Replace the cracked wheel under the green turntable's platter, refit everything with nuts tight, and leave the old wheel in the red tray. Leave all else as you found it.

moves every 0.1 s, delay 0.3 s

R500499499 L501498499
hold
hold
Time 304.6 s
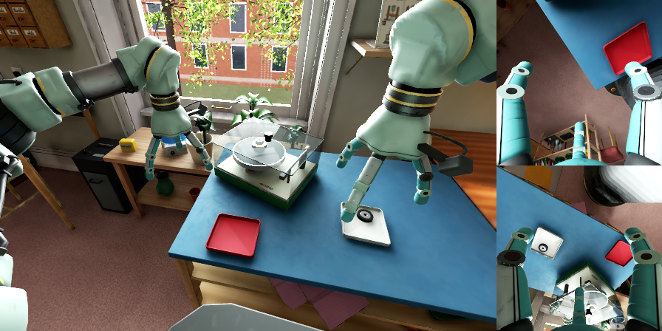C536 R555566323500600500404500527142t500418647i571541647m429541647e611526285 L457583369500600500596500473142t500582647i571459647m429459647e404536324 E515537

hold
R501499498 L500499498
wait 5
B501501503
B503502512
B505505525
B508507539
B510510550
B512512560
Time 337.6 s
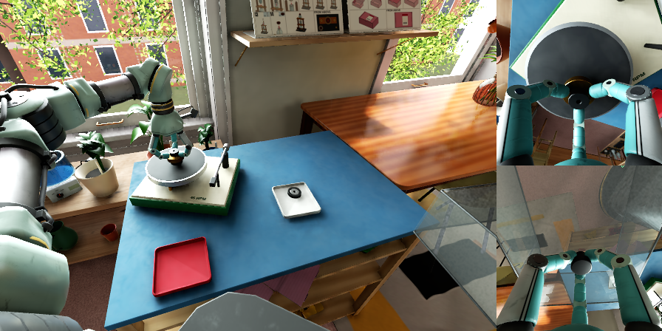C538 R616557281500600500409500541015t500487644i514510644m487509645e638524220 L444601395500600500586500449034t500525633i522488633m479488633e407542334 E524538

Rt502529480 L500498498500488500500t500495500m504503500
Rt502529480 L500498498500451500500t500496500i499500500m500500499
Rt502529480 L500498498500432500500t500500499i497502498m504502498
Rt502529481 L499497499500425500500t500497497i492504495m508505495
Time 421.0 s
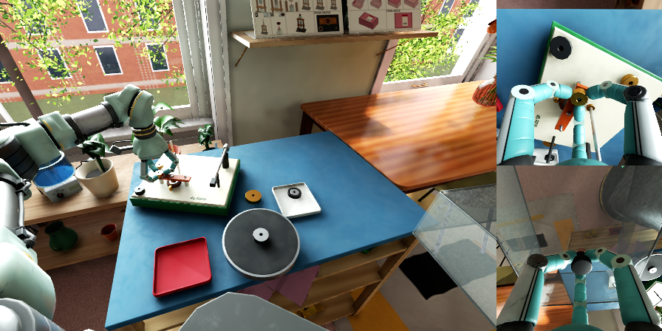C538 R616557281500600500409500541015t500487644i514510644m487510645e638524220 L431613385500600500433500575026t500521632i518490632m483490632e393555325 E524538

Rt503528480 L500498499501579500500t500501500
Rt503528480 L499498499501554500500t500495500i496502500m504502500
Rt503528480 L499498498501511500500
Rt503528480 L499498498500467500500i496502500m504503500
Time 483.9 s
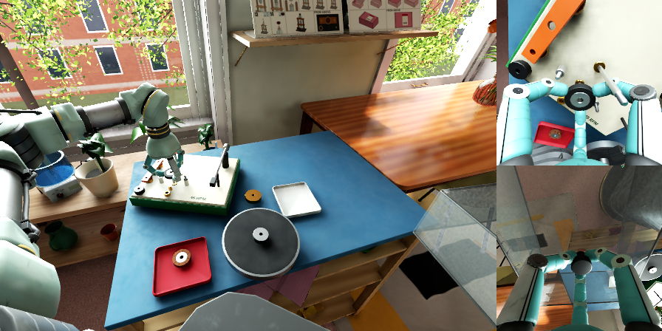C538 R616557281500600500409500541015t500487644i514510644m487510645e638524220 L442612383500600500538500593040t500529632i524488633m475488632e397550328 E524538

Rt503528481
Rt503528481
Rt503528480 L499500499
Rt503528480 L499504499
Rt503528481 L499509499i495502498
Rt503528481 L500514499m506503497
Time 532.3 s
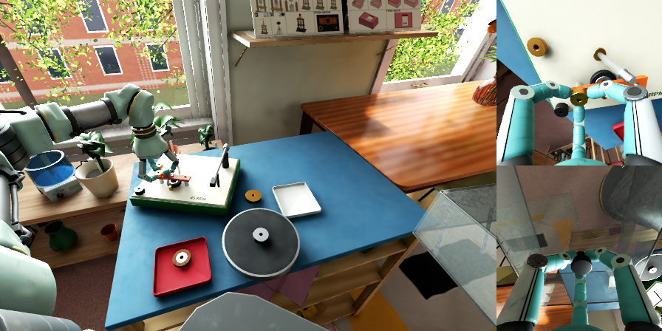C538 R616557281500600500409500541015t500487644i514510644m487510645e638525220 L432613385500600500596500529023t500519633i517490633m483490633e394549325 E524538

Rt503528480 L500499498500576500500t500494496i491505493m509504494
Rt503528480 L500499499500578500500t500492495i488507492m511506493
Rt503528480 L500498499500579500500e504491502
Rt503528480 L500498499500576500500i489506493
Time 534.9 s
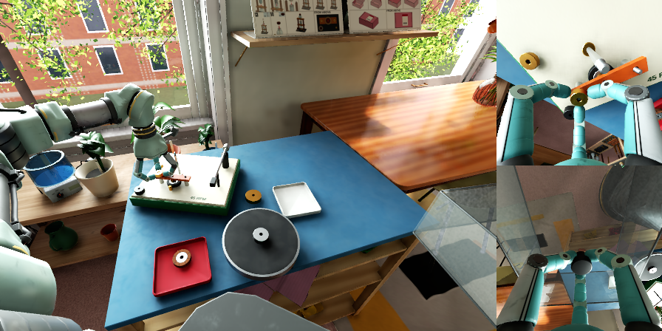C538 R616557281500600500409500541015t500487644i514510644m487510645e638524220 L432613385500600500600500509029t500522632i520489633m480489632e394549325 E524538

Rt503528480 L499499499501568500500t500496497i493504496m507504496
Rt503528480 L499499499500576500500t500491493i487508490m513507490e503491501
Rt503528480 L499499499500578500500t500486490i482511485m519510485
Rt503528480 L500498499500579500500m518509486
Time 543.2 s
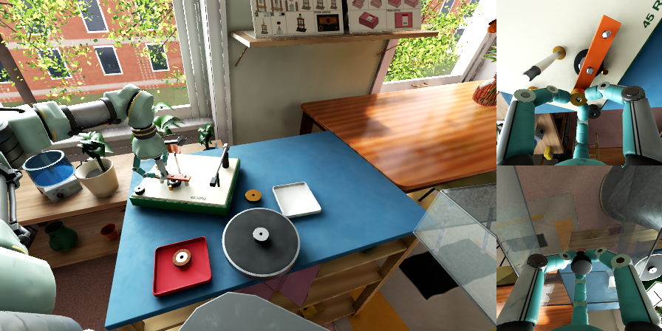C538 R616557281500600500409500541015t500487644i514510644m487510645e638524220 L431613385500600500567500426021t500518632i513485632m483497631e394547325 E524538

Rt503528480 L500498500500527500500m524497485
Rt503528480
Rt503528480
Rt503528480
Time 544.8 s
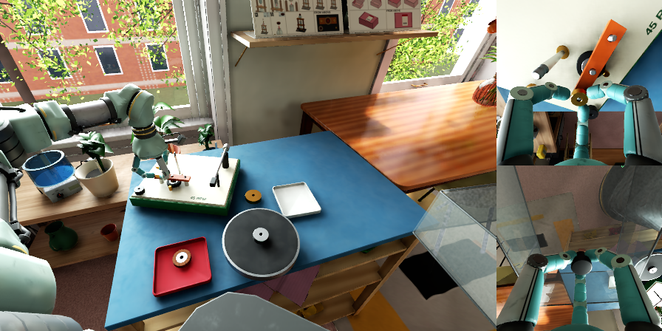C538 R616557281500600500409500541015t500487644i514510644m487510645e638524220 L431613385500600500578500438027t500521632i518487632m479496632e394547325 E524538

Rt503528480 L499498499500431500500t500495500i498504500m506496501e503501503
Rt503528480 L500499499500465500500i497504500
Rt503528480 L500498499500504500500t500495500
Rt503528480 L500498499500537500500t500501500i500501500m501499500
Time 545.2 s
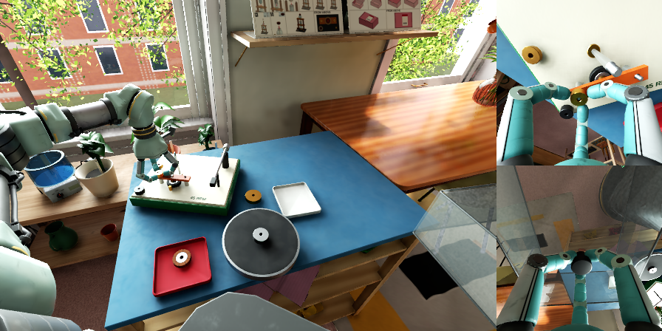C538 R616557281500600500409500541015t500487644i514510644m487510645e638524220 L431613385500600500599500510028t500522632i518487632m480494632e394549325 E524538

Rt503528480 L499499499500554500500t500495496i493505495m509504494
Rt503528480 L499499499500560500500t500490493i487509490m515508489
Rt503528480 L500498499500563500500t500489493i486509489m514508489
Rt503528480 L500498499501563500500t500489493i487509490m516507489
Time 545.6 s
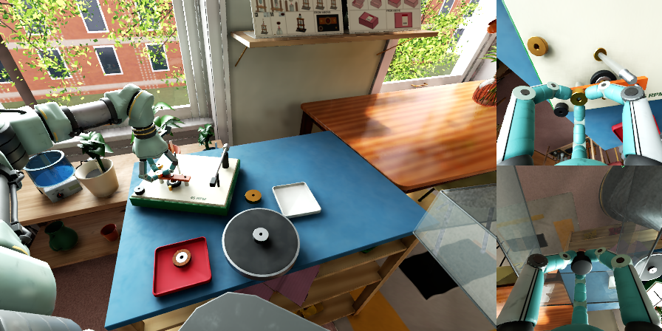C538 R616557281500600500409500541015t500487644i514510644m487510645e638524220 L431613385500600500599500512023t500519633i517489633m483491633e394548325 E524538

Rt503528480 L500498499501561500500t500488492i486512488m518506487
Rt503528480 L500498499500546499500t500487491i485515486m522504485
Rt503528480 Lt500486491i486518486m524503485
Rt503528480 L499498499500513500500i488521486m524501485
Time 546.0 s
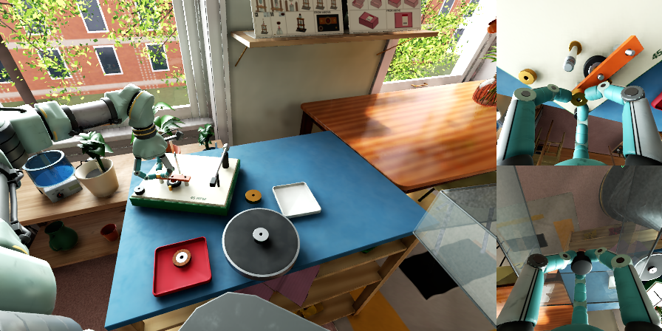C538 R616557281500600500409500541015t500487644i514510644m487510645e638524220 L431613385500600500587500450021t500517632i513486631m482497632e394547325 E524538

Rt503528480 Li489522486m525499485
Rt503528480 Lt500486490i489523485m525498485
Rt503528480 Li489524484
Rt503528480 L500498500500503500500i490525484m525496485
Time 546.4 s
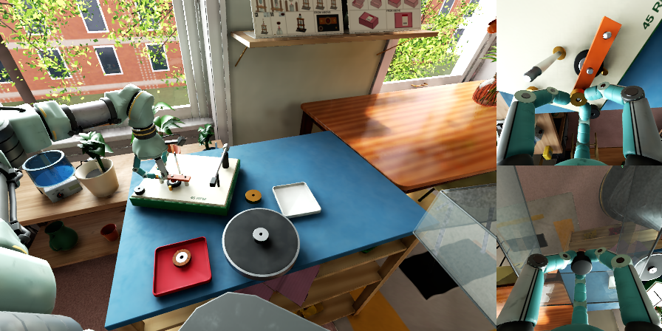C538 R616557281500600500409500541015t500487644i514510644m487510645e638524220 L431613385500600500567500426021t500517632i511483631m482500631e394547325 E524538

Rt503528480 L500498500500515500500
Rt503528480 L500498500500527500500i490526484m525495485
Rt503528480 L500498500500527499500i490527484m525494485
Rt503528480 Li491529483m524492485
Rt503528480 Li492530483m524490486
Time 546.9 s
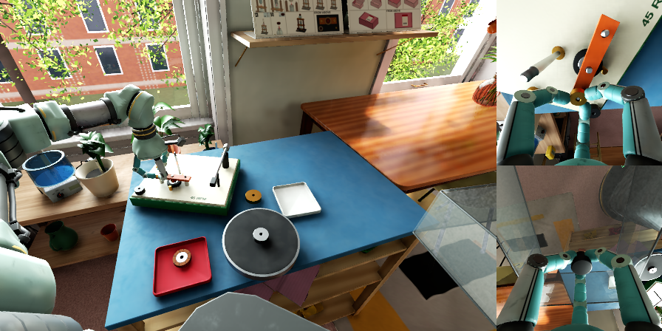C538 R616557281500600500409500541015t500487644i514510644m487510645e638524220 L431613385500600500564500423021t500517632i511483631m483500631e394547325 E524538

Rt503528480 Lm523488487
Rt503528480
Rt503528480
Rt503528480 Lt500489493i493524488m518490491
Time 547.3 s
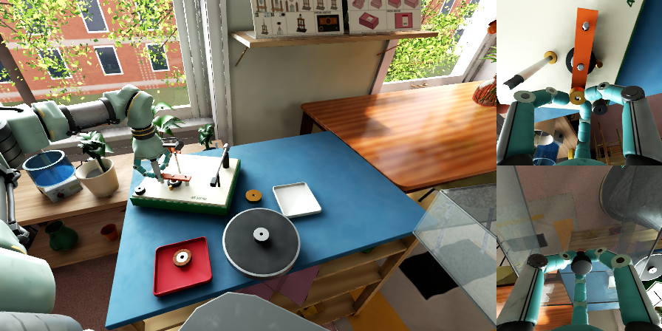C538 R616557281500600500409500541015t500487644i514510644m487510645e639524220 L431613385501600500546500411020t500517632i511482631m485503630e394547325 E524538

Rt503528480 L503498501500498501500t500496498i497508497m506497498
Rt503528480 L503498501500493501500t500501500i501500500m499500500
Rt503528480 L503497501500481500500t500502500i502499500m498499500
Rt503528480 L502494501500470500500t500504500i504498500m497498500
Rt503528480i454475438 L500486502500472500500t500504499i504498500m498497499
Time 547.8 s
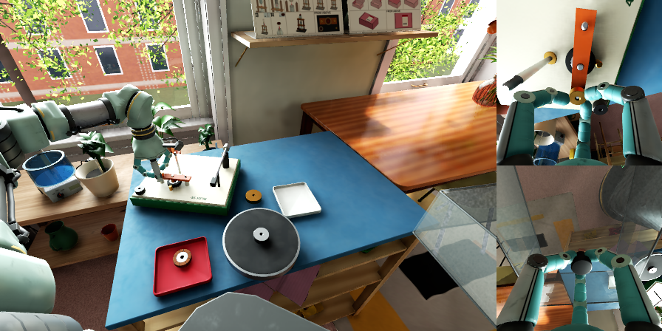C537 R616557281500600500409500541015t500487644i514510644m487510645e638524220 L431613385500600500546500411020t500517632i510482631m484503630e394547325 E524538

Rt503528480 L496477507500480500500t500507500i507501501m495490500
Rt503528480 L489475524500488500500t500504500i507504501m494489500
Rt503528480 L481480542500492500500t500502501i505505501m498489502
Rt503528480 L478497553500493500500i503504501
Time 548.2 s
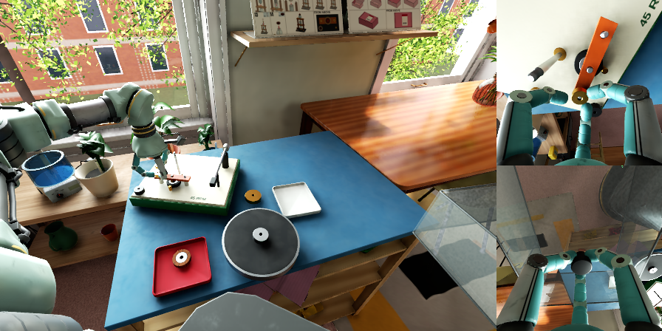C538 R616557281500600500409500541015t500487644i514510644m487510645e638524220 L431611386500600500568500426030t500523632i515481631m479498631e394546325 E524538

Rt503528480 L477514552500494500500m502497501
Rt503528480 L483525539i501502500
Rt503528480 L489527523m501500500
Rt503528480 L494520509
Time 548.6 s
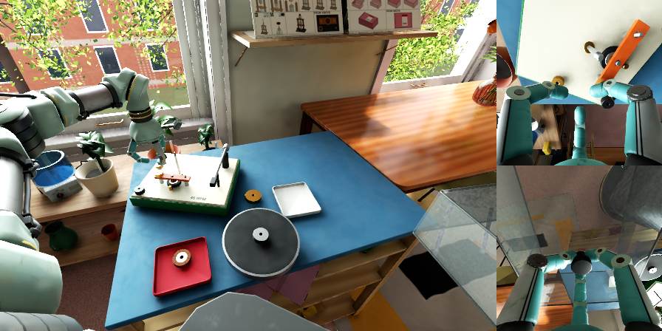C538 R616557281500600500409500541015t500487644i514510644m487510645e638524220 L426607397500600500573499432035t500525633i521486633m477488632e400544330 E524538

Rt503528480
Rt503528480
Rt503528480
Rt503528480
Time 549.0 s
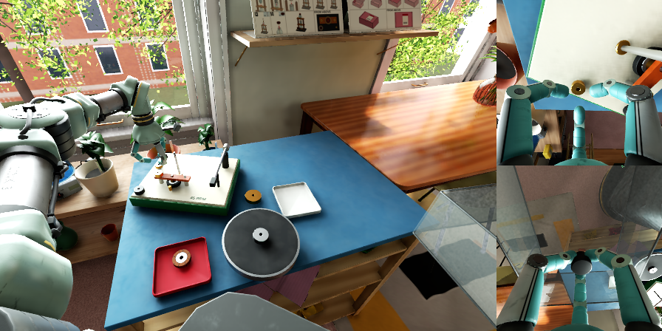C538 R615557281500600500409500541015t500487644i514510644m487510645e638524219 L423615405500600500575499434035t500525633i522487633m478488632e409548336 E524538

Rt503528480 L500499499
Rt503528480 L500499499500499500500
Rt503528480 L500500499500494500500
Rt503528480 L500503499500489500500
Rt503528480 L500508500500486500500
Rt503528480 L500512500500487500500
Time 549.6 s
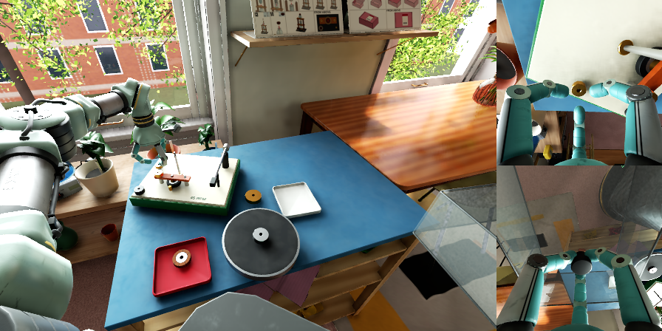C538 R616557281500600500409500541015t500487644i514510644m487510645e638524220 L423615405500600500575500434035t500525633i522487633m478488632e409549336 E524538

Rt503528480 L500514499500491500500
Rt503528480 L500513498t500496500i496502500m504502500
Rt503528480 L500509498t500495500
Rt503528480 Li496503500m504502500
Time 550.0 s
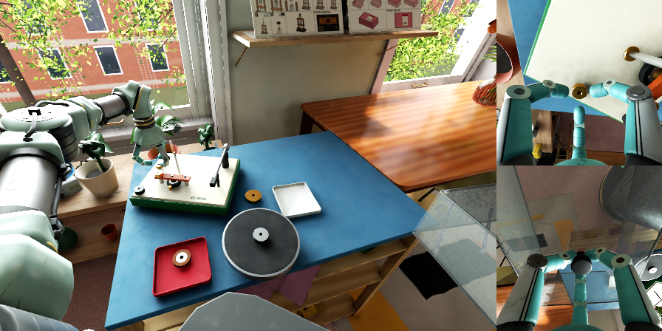C538 R616557281500600500409500541015t500487644i514510644m487510645e638524220 L423618406500600500582500443035t500525633i522487633m478488632e410550336 E524538

Rt503528480 Lt500496500i496503500m504502500
Rt503528480 Lt500497500i496503500m504502500
Rt503528480 L500499499t500496500i496502500m502501500
Rt503528480 Lt500500498i498501498m502501498
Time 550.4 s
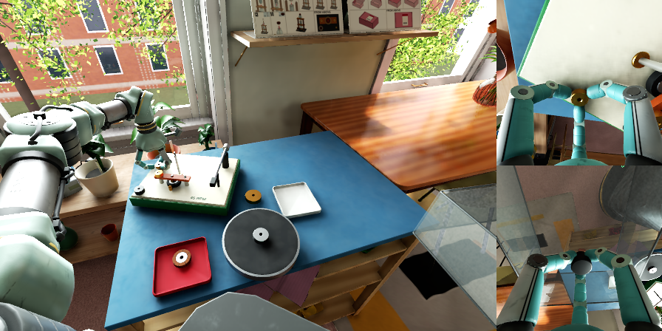C538 R616557281500600500409500541015t500487644i514510644m487510645e638524220 L423621406500600500584500446026t500521633i518489633m481489632e410552336 E524538

Rt503528480 Lt500497497i494503496m506503496
Rt503528480 Lt500495496i491505494m509505494
Rt503528480
Rt503528480
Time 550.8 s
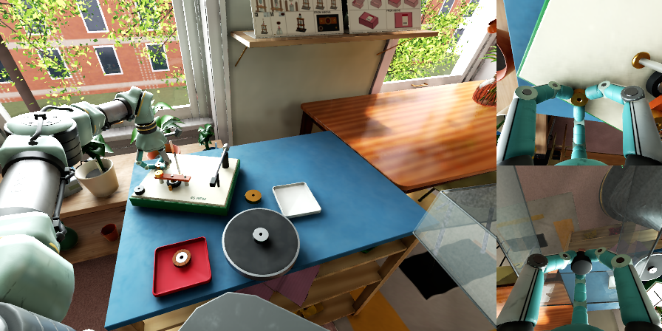C538 R616557281500600500409500541015t500487644i514510644m487510645e638524220 L423621406500600500584500446022t500519633i516491633m483490633e410552337 E524538

Rt503528480i453476439 L500497498
Rt503528480 L500494498
Rt503528480 L500488498
Rt503528480i454475438 L500476498
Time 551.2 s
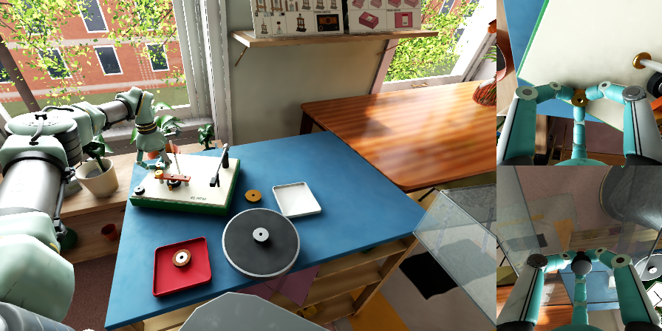C538 R616557281500600500409500541015t500487644i514510644m487510645e638524220 L423622406500600500584500446021t500519632i515491632m484491632e410552337 E524538

Rt503528480 L500462498500499500500
Rt503528480 L503447496500493500500
Rt503528480i454476439 L506438493500484500500
Rt503528480 L513444488500468500500
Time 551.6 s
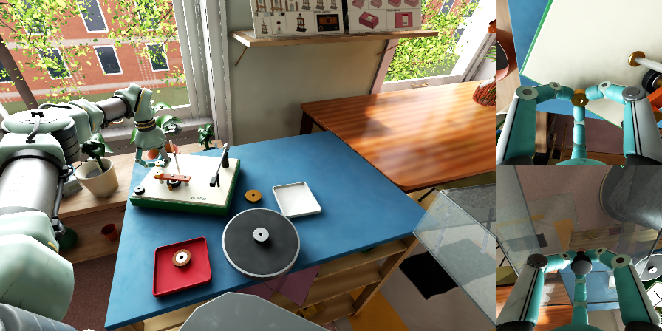C538 R616557281500600500409500541015t500487644i514510644m487510645e638524220 L423617406500600500584500447021t500519632i515491632m484491632e410550336 E524538

Rt503528480 L519457483500454500500
Rt503528480 L523475479499443500500
Rt503528480 L525487478499438500500
Rt503528480 L526494477500435500500e493498496
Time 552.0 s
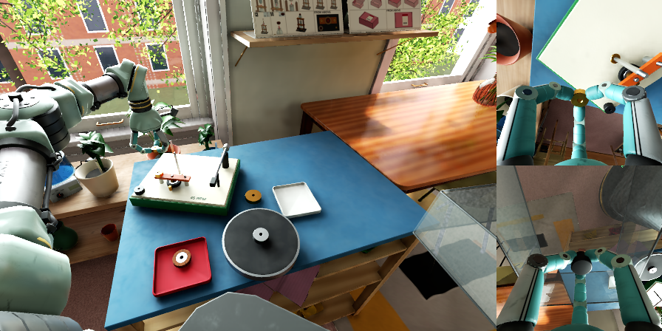C538 R616557281500600500409500541015t500487644i514510644m487510645e638524220 L425602404500600500593500463021t500519632i515491632m484491632e409543335 E524538

Rt503528480 L526497477500434500500
Rt503528480 L527498477500434500500
Rt503528480 L526498477500434500500i493505495m507504496
Rt503528480 L527498477500434500500
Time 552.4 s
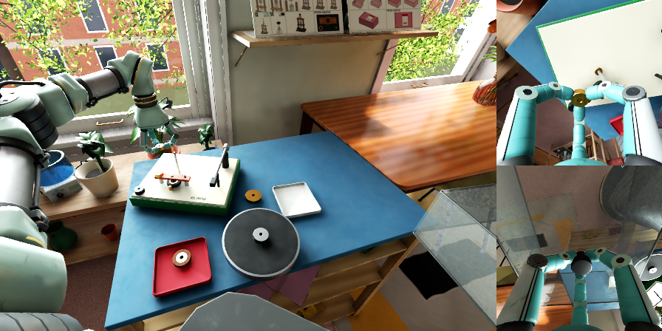C538 R616557281500600500409500541015t500487644i514510644m487510645e638524220 L433597398500600500597500526021t500519632i515491632m484491632e406541333 E524538

Rt503528480 L527498477500434500500
Rt503528480 L527499477500435499500
Rt503528480 L526499477499435499500
Rt503528480 L525502478499437499500
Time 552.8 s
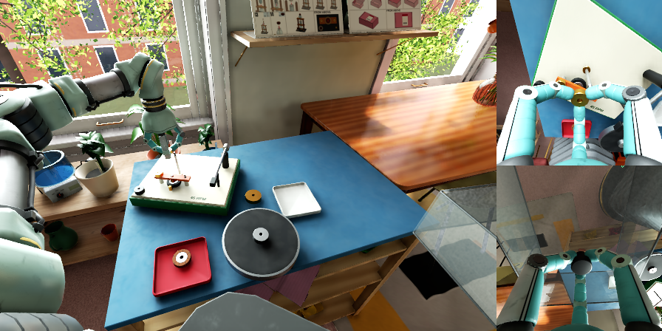C538 R616557281500600500409500541015t500487644i514510644m487510645e638524220 L442597390500600500552500586021t500519632i515492632m484491632e403542331 E524538

Rt503528480 L523507480499441500500
Rt503528480 L517513485500456500500
Rt503528480 L511517490500472500500
Rt503528480 L505515494500486500500
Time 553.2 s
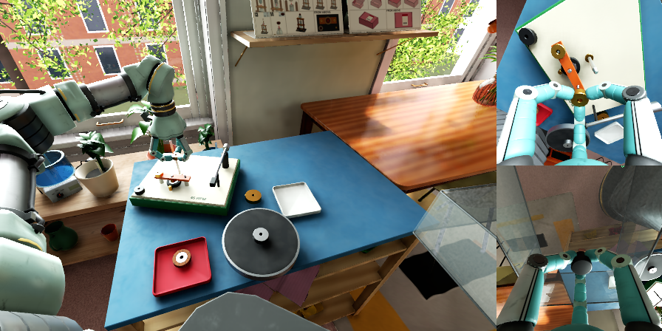C538 R616557281500600500409500541015t500487644i514510644m487510645e638524220 L449598385500600500496500600021t500519632i515492632m484491632e402544331 E524538

Rt503528480
Rt503528480
Rt503528480
Rt503528480
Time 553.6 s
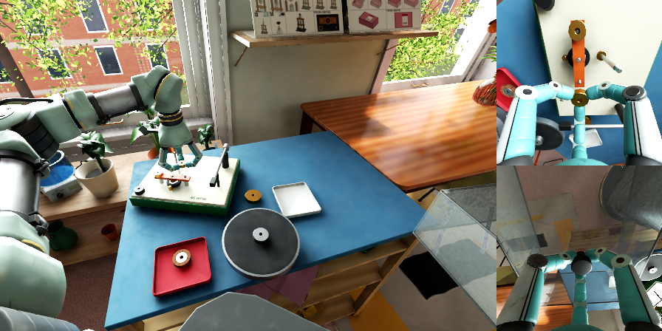C538 R616557281500600500409500541015t500487644i514510644m487510645e638524220 L453602382500600500465500594021t500519632i515492632m484491632e402547332 E524538

Rt503528480
Rt503528480 L499500499
Rt503528480 L499507499
Rt503528480 L499514499
Rt503528480 L499520499i492505494
Rt503528480 L499521499
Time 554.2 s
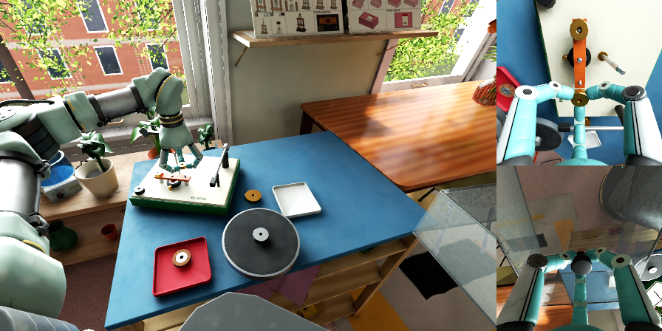C538 R616557281500600500409500541015t500487644i514510644m487510645e638524220 L453603381500600500464500593021t500519632i515492632m484491632e402548332 E524538

Rt503528480 L500517499
Rt503528480 L500513499
Rt503528480 L500509499501499500500
Rt503528480 L500507499
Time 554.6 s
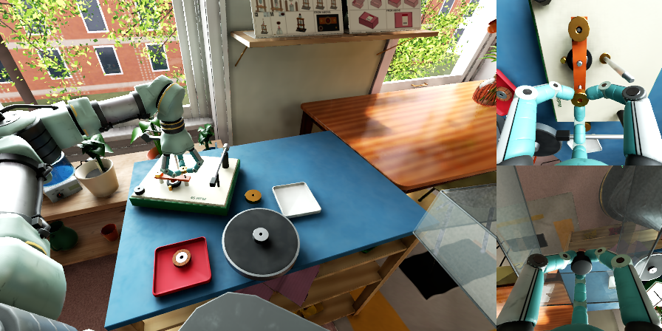C538 R616557281500600500409500541015t500487644i514510644m487510645e638524220 L453608382500600499464501593021t500519632i515492632m484491632e402550332 E524538

Rt503528480
Rt503528480
Rt503528480 Lt500496498i494505495m505504497
Rt503528480 Lt500497499i495504496m504503498
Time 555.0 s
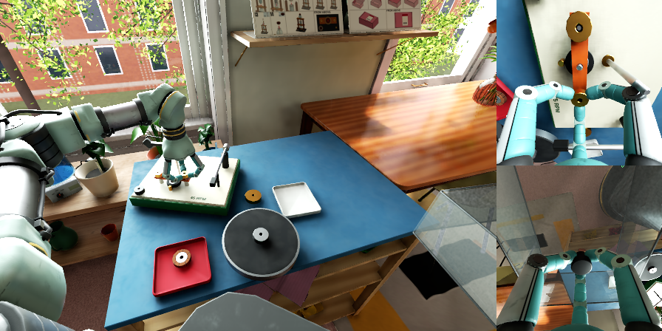C538 R616557281500600500409500541015t500487644i514510644m487510645e638524220 L453613382500600500464500593021t500519632i515492632m484491632e402552332 E524538

Rt503528480
Rt503528480
Rt503528480 L499499499500504500500t500496497i493505495m506504496
Rt503528480 L499499499500523500500t500494497i491506494m508505495
Rt503528480 L499499499500546500500m509505495
Rt503528480 L499499499500564500500i490506493
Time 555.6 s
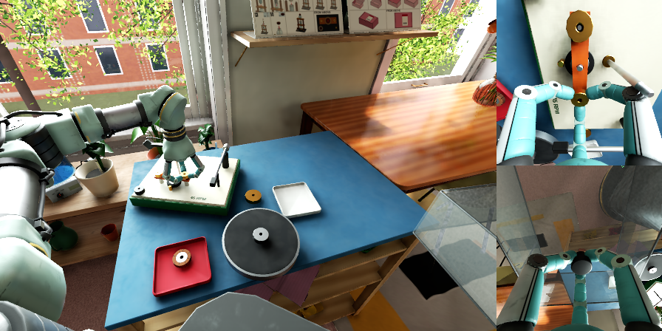C538 R616557281500600500409500541015t500487644i514510644m487510645e638524220 L453613382500600500464500593021t500519632i516492632m484492632e402552332 E524538

Rt503528480 L499499499500574500500m508505495
Rt503528480 L499499499500578500500
Rt503528480 L499499499500579500500
Rt503528480 L499499500500580500500
